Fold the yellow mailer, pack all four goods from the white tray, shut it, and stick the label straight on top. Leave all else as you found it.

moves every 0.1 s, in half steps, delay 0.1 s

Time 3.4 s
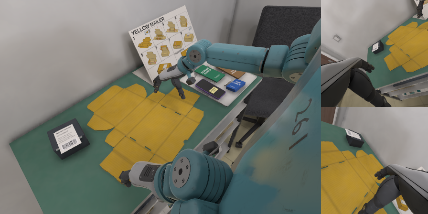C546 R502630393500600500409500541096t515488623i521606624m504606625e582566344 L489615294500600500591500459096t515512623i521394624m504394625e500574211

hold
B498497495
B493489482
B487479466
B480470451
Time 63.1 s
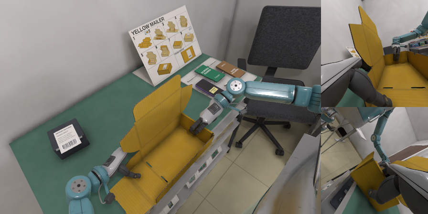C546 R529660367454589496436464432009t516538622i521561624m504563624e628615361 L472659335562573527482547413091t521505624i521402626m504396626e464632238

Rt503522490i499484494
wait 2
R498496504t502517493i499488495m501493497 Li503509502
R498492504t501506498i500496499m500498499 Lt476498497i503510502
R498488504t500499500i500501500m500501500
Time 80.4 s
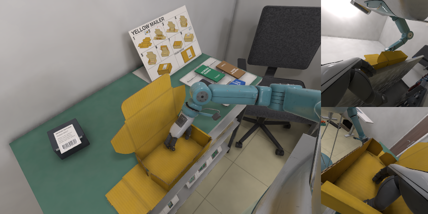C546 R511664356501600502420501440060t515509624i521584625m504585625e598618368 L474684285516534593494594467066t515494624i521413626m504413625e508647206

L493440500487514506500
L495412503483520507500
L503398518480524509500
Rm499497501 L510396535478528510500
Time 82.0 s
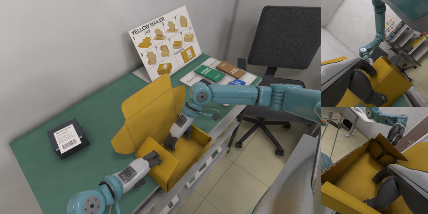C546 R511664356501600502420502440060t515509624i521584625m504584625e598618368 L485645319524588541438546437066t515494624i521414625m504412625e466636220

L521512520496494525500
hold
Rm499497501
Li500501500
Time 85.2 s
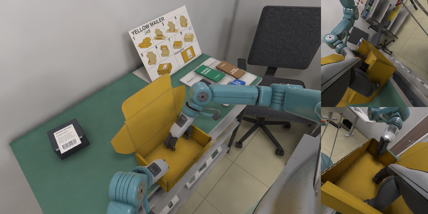C546 R511664356501600502420502440060t515509624i521585625m504585625e598618368 L486659320481595525429504429004t515460621i520442623m504441623e466635228

L494508502517498483500
L495506503516498484500
L495506503514500485500t504479491i500515494m500509496
L495504503512500486500
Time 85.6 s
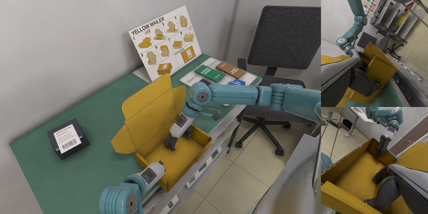C546 R511664356501600502420502440060t515509624i521584625m504584625e598618368 L486659320492593536431521431004t515459621i520442624m505440623e467636220

Rm501498501
Lt504481492m500511495
hold
Lm500512494
hold
Ri500500501
hold
Re495520486
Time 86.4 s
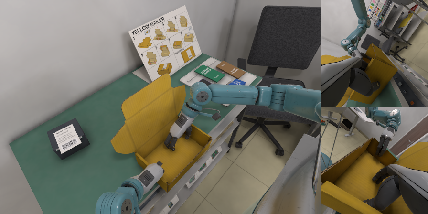C546 R511664356501600502420502441060t515509624i522584625m504584625e598618368 L486659320496592540432527432004t515459621i522441624m504440624e467636217

Rm500498501e491536472 Lm500512493
Ri499499500e488542465
Re486542463
Re486538463
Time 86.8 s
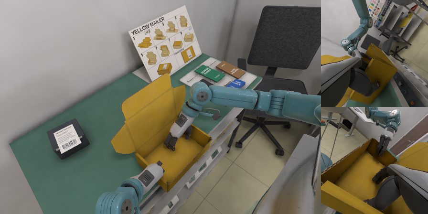C546 R511664356501600501420501440060t515509624i521585626m504585625e597624364 L486659320496592540432527432004t515459621i522442624m504440624e467636218

Lt505482492m501513492
hold
hold
R510484500
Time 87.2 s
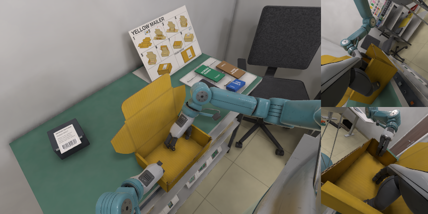C546 R511664356501600502420501440060t515509624i521584625m504584625e596628360 L486659320496592540432527432004t515459621i522442624m504440623e467636218

R512438499m501498501
R510396500m501500500
R518386502m500501499
R539398521t499498500e508464529
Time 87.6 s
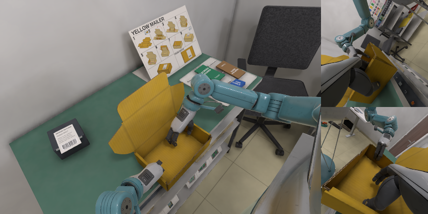C546 R513649356504600503420505440055t516513624i521584626m505583626e594623365 L486659321496592540432527432004t516459621i522441624m504440623e467636218

R562414547t498492500 Lt504483494m501514492
R576436559496506508500t499498500m500501500 L502504506
R585454570490514517500 L507504517
R591462575488516521500 L511504534502498499500
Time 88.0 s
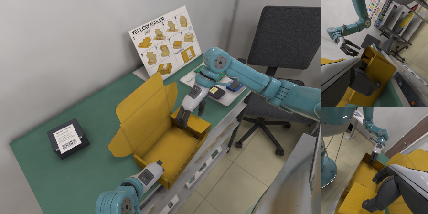C546 R526632365500600502418501443060t515509624i521584626m504584625e609615368 L486659322496592540432527432003t517459622i522441624m506441623e468636219

R593464577489518522500e601478481 L517504549
R590464576487518524500e585484472 L522504563502498499500
R589464575487518524500e568488472 L526504572500496500500m499514492
R589464575489518522500e552494473 L527504577
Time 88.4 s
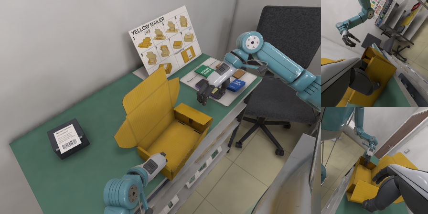C546 R543625379484599494413484454060t515509624i521584626m504584625e625612365 L489659331496592540433527431004t517459622i522441624m506441623e470638228

R590466574488518521500 L527504577502498499500
R590466574488518521500 L527504577502496499500e511486568
R584470568488516521500 L525504575e507480566
R552482544492510513500 L522504567502498499500e514484559
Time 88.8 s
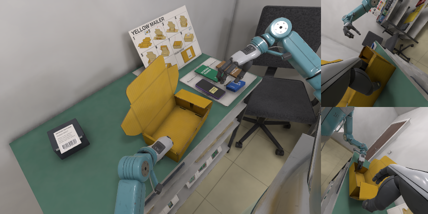C546 R564615397464593489412462470060t515509624i521584626m504584625e634611359 L495659349495592540435527429003t517460622i522441624m504442622e474636247

L520504557502498499500
L513504540
L507504524502498499500
L504504512t501482492i499515494m501513491
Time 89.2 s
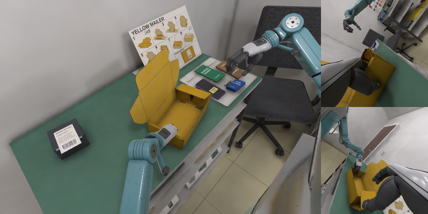C546 R568614400460591487413458473060t515509624i521584626m504584625e634611360 L499659359494592540436527428003t517460622i522441624m504442622e477633255

hold
hold
hold
Lt501483493i498515494m499513492
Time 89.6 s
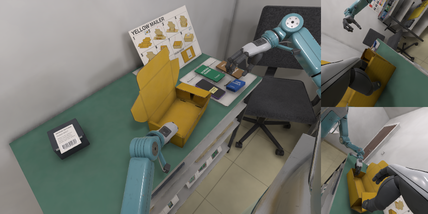C546 R568614400461591487413459473060t515509624i521584626m504584625e634611360 L499659360494592540436527428003t517460622i522441624m506442622e477633256

L500504500 B500499500
R497500500 L499504498
R496500498 L496504498 B500498500
R495502496 L495504496 B500497500
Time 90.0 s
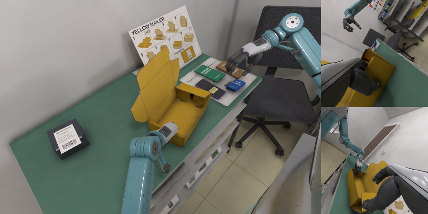C546 R568614400461591487413459473060t515509624i521584626m504584625e634611360 L499659360494592540436527428003t517460622i521441624m505442622e477633256

R494502495 L494504495 B500496500
R494502495 L493504493 B500495500
R493500493 L490504492 B500494500
R491500491 L490504492 B500494500
